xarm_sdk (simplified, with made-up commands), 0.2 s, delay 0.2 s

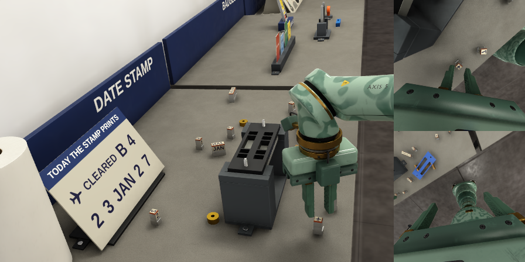R 411 19 363, 0 0 -100, 0 -100 0, 110. L 399 514 60, -1 1 -100, -71 -70 0, 24. Base. Camera 186 1045 535, 58 -66 -47, -79 -60 -14
right.set_servo_cartesian([411.4, 18.9, 362.8, -180.0, 0.1, 0.0])
right.set_gripper_position(850)
left.set_servo_cartesian([399.1, 513.8, 60.0, 179.9, 0.7, -45.4])
left.set_gripper_position(188)
base.move(0.0, 0.0, 0.0)

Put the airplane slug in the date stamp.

right.set_servo_cartesian([411.2, 18.9, 362.7, -180.0, 0.1, 0.0])
left.set_servo_cartesian([399.2, 513.1, 58.5, 179.7, 0.6, -45.3])
